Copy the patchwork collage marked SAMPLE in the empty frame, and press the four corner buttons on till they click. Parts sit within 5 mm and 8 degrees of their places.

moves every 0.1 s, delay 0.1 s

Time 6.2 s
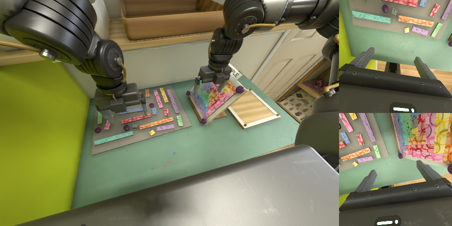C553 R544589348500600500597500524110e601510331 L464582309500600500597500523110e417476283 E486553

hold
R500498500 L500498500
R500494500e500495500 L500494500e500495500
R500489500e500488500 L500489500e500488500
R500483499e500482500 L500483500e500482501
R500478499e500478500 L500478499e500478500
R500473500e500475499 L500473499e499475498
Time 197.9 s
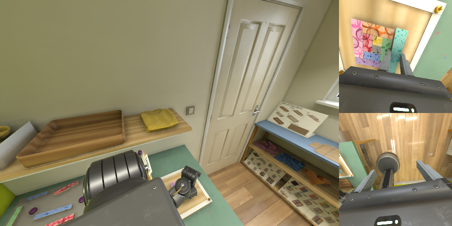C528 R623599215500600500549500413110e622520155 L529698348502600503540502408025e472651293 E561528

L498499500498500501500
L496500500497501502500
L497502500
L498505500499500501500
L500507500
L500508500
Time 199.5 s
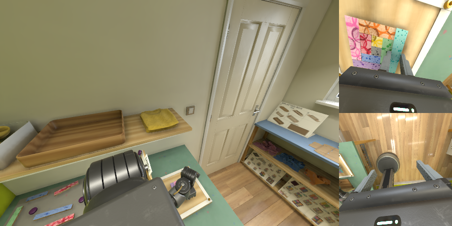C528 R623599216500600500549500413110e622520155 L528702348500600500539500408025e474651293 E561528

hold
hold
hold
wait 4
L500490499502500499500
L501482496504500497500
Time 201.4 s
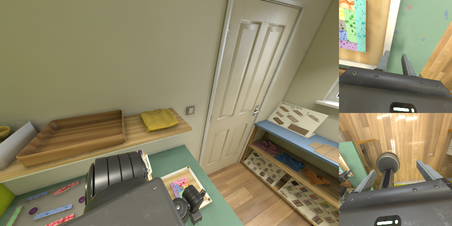C528 R623599216500600500549500413110e622521155 L529695319505600505540502408035e456650288 E561528

L500500499
hold
hold
B498500500
B491500500
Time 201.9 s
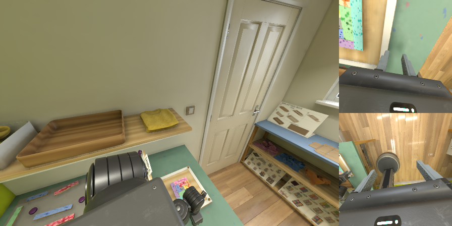C528 R623599216500600500549500413110e622520155 L529695318505600504540502408035e456650287 E561528

B481500500
B470500500
B460500500
B451500500
B443500499
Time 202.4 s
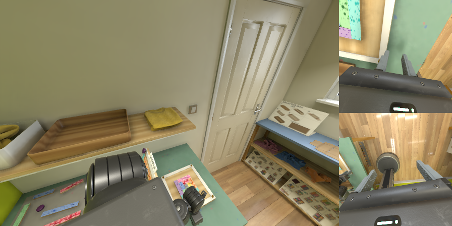C528 R622599215500600500549500413110e621520155 L529695318504600503540501408035e455650287 E561528

B436500499
B432500499
B430500499
B427500499
B428500499
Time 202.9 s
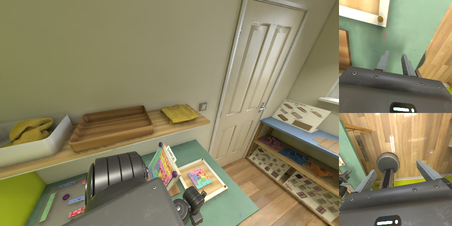C528 R623599215500600500549500413110e618520153 L529695318504600504540501408035e452650285 E561528

B430500499
B433500499
B438500499
B445500499
B453500499
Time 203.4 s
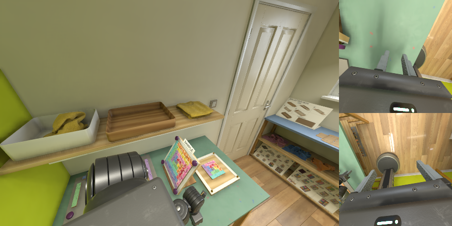C528 R623598216500600500549500413110e619521154 L529695318505600504540502408035e454650286 E561528

B461500499
B472500499
B483500500
hold
hold
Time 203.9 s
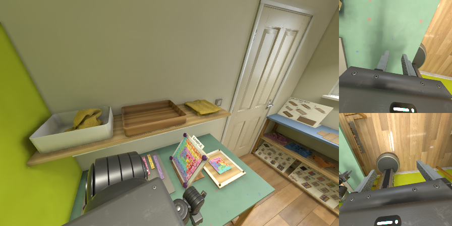C528 R623598216500600500549500413110e622521156 L530695319505600504540502408035e457650288 E561528

hold
hold
hold
hold
hold
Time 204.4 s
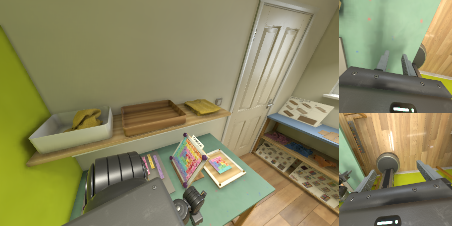C528 R623599215500600500549500413110e621520155 L529695318504600504540502408035e456650287 E561528

hold
L500500501
L496500504500499500500
L490500508500497500500
L480500516500490500500
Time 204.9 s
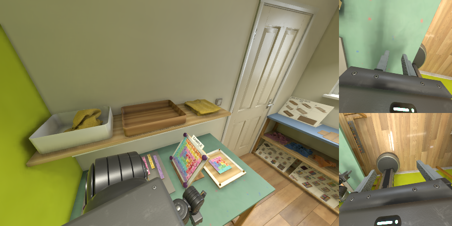C528 R623599215500600500549500413110e621520155 L529695319504600504540502409035e455650287 E561528

L471500524500481500500
L465500530500472499500
L463500532500466499500
L461500533500462500500
L462500534501461500500
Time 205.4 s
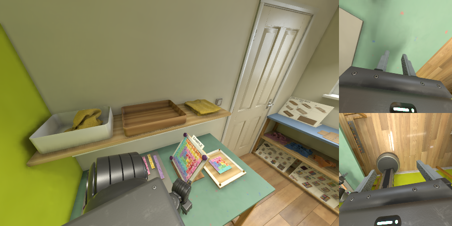C528 R623599216500600500549500413110e622520155 L517695329504600504565501424035e452649282 E561528

L462500535501461499500
L462500536502461499500
L463500536502461499500
L464500537502461499500
L465500537502461499500
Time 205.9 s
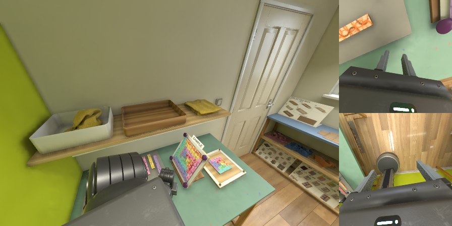C528 R623599216500600500549500413110e622520155 L496695348502600508599499487035e452649283 E561528

L465499538503461499500
L465499538503462499500
L465500538503462499500
L466500538502462499500
L466499539502461499500
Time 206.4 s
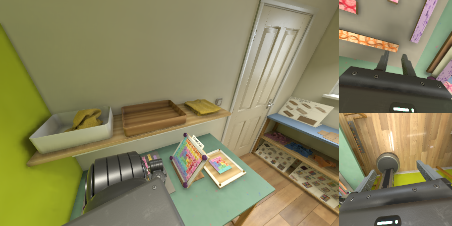C528 R623599216500600500549500413110e622520155 L479695366498599511586496550035e455650291 E561528

L466499538501462499500
L465500536500462499500
L464500534499462498500
L463499532498462497500
L461499529498462496500
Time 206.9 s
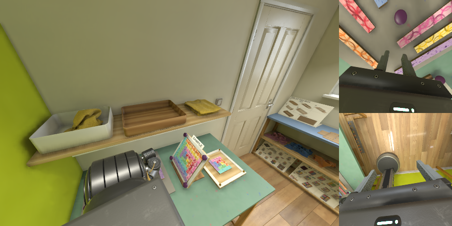C528 R623599215500600500549500413110e622520155 L462695384493599509536494593035e458647309 E561528

L460499526497462495500
L458500523497462495500
L456499521497462495500
L453500518499462497500
L450499515500464499500
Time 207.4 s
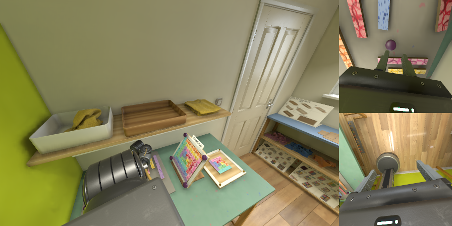C528 R623599215500600500549500413110e622520155 L441695397499600501471499596035e460640330 E561528

L443499511500474500500
L436499508500485501500
L436500506500494501500
L443501505
L453502504
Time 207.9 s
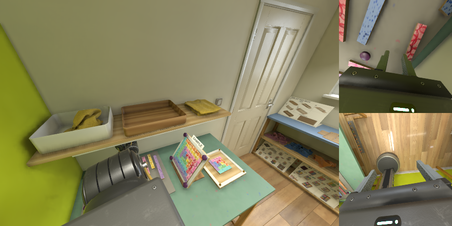C528 R623599215500600500549500413110e622521155 L413695403501600500436501577035e453628346 E561528

L463504504
L477506502
L487506502
L495505500
hold
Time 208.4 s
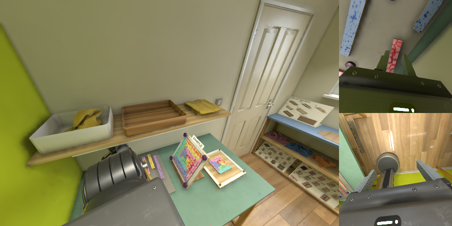C528 R623599215500600500549500413110e622521155 L398698405501600500436501577035e443619351 E561528

L499500500
hold
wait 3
L502503500501500501500
L504507501502501502500
L505512501503501502500
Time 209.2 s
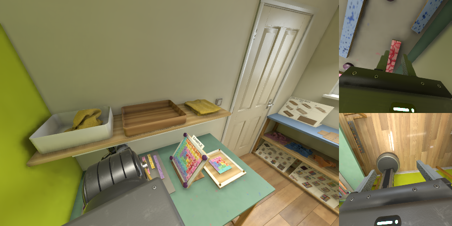C528 R623599216500600500549500413110e622520155 L397698405500600501436499577035e443619351 E561528

L505513501
L503512501501500501500
L501510501
L500506500
hold
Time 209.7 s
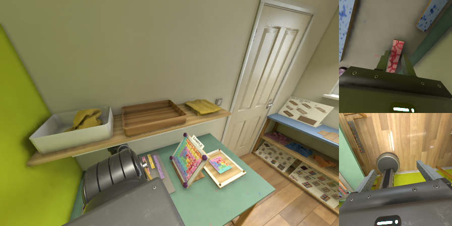C528 R623599216500600500549500413110e622520155 L399704405497600503437496577035e445620351 E561528

L500500500
hold
hold
L500500500500500500486
hold
hold
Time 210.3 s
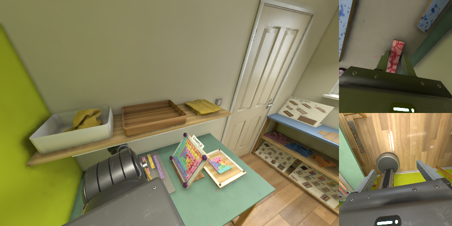C528 R623599215500600500549500413110e622520155 L399705405497600503437496577035e445620351 E561528

hold
L500500500500500500492
hold
hold
L500500499500500500504
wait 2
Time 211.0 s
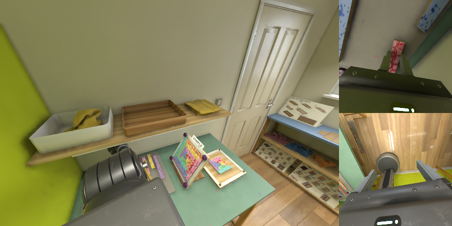C528 R623599215500600500549500413110e622520155 L399705405497600503437496577025e445620351 E561528

hold
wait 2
L500494500
L502488499
L510479495500504500500
L520476490500509500500
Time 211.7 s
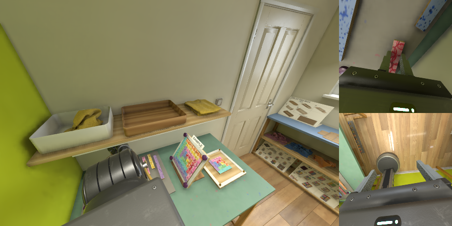C528 R623598215500600500549500413110e622520155 L399703405497600503437496577025e446621350 E561528

L530481487498517499500
L533489485496523498500
L533497485496528498500
L532500485498529498500
L532501486499530499500
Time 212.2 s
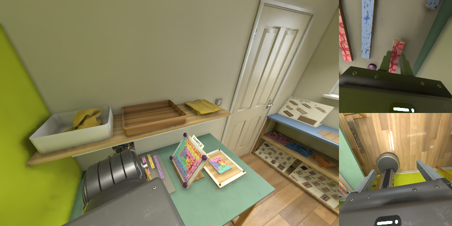C528 R623599216500600500549500413110e622520155 L414695399499600501468499595025e452633339 E561528

L531500486500529500500
L531500485500530500500
L530500485500529500500
L530501485501530501500
L529501486502529503500
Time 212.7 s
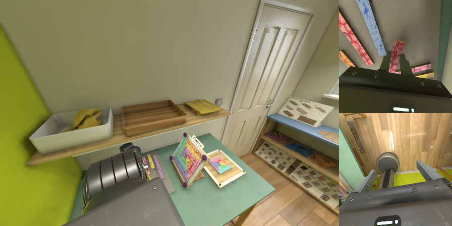C528 R623599216500600500549500413110e622520156 L429695392499600501518499598025e456642324 E561528

L529501485502529503500
L529500486502529503500
L529500485502529502500
L530500485501529502500
L529500484501529502500
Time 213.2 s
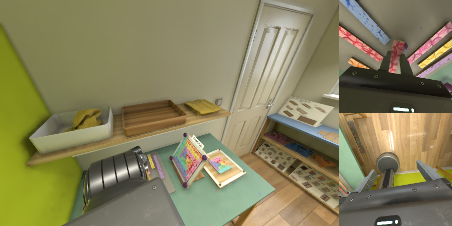C528 R623599216500600500549500413110e622520155 L444695384496600506564498577025e459647309 E561528

L529500484500529501500
L529500484500529501500
L529500484500529501500
L529500483500529501500
L529500482500529501500
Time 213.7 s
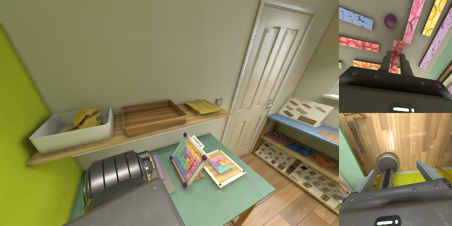C528 R623599215500600500549500413110e622520155 L459695376496600508593500536025e462650297 E561528

L529500482499529501500
L529501483499529501500
L529501483499529501500
L529500482499529501500
L529500482499529501500
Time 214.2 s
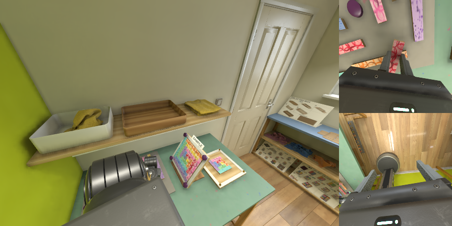C528 R623599215500600500549500413110e622520155 L473695367498600508599503487025e465651288 E561528

L528500481499529501500
L528500481500529500500
L528500481500529500500
L529500481499529501500
L528500481499529501500
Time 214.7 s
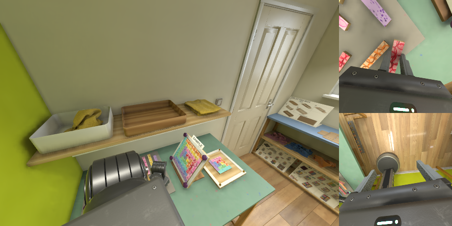C528 R623599216500600500549500413110e622520155 L487695358501600508580504440025e467651280 E561528

L527500481499529501500
L527500480500529501500
L527500480500529501500
L527500480500529500500
L527500480499529500500
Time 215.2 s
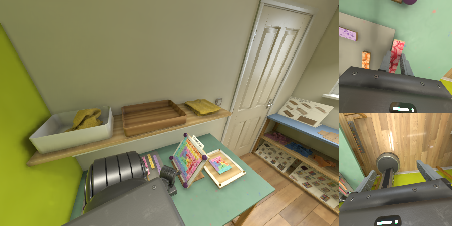C528 R623599216500600500549500413110e622520155 L500695349502600507545505411025e467650275 E561528

L527500479500529501500
L526500478499529502500
L525500478498529502500
L527500477497528502500
L529500476498526501500
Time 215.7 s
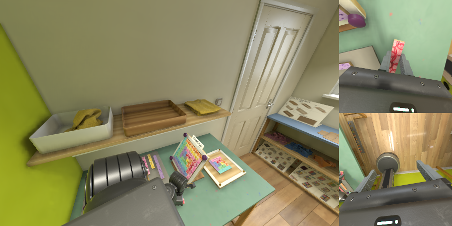C528 R623599216500600500549500413110e622520155 L514695337502600504491504400025e467650273 E561528

L529500477500519500500
L527500479501511498500
L520500484
L513500489500501498500
L506500495
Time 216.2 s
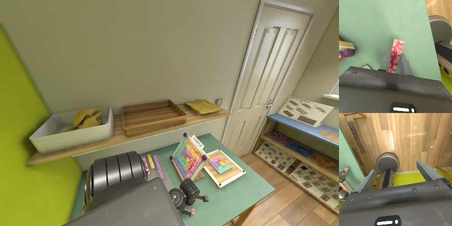C528 R623599216500600500549500413110e622521156 L526695327503600503468504405025e467650274 E561528

hold
hold
hold
B506500499
B517500497
B530500494
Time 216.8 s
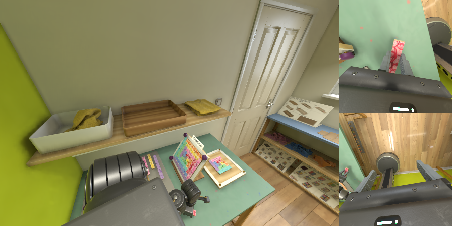C528 R623598216500600500549500413110e622521156 L528695327504600503468504405025e468650274 E561528

B541500491
B551499489
B560499488
B565499488
B569499487
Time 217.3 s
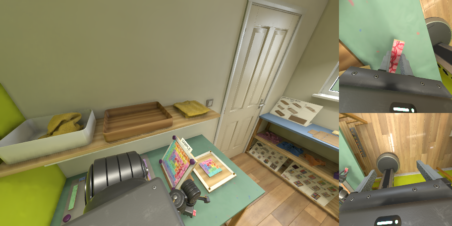C528 R623598215500600500549500413110e625520156 L528695326504600503468504405025e471650276 E561528

B569499486
B568499487
B564499488
B558499488
B548500491
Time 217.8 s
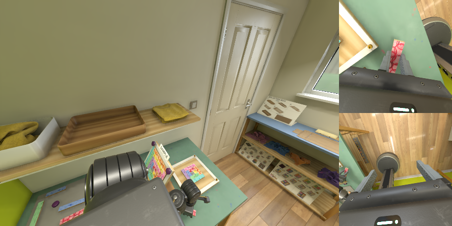C528 R623599215500600500549500413110e624520156 L527695326504600503468504405025e471650276 E561528

B538500493
B526500495
B514500496
hold
hold
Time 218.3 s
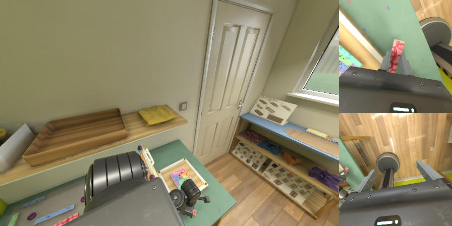C528 R622599215500600500549500413110e621520155 L527696326504600503468504405025e467650274 E561528

hold
hold
hold
hold
hold
